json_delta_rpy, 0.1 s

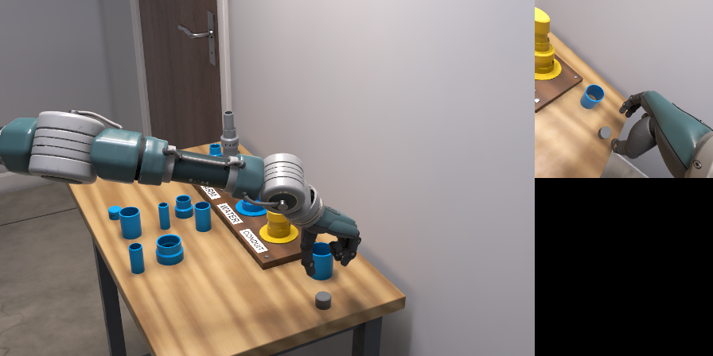R 556 -646 92, 0 0 -100, 100 -8 0, 51, tips 15 14 124, 24 80 126, 6 80 125, -10 40 66, -21 40 59. Base. Camera -139 -1386 796, 54 70 -47, 79 -61 -1

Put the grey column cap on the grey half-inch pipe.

{"arm": {"position": {"x": -1.0, "y": 0.3, "z": -1.0}, "rotation": {"roll": 0.2, "pitch": 0.2, "yaw": -3.2}}}
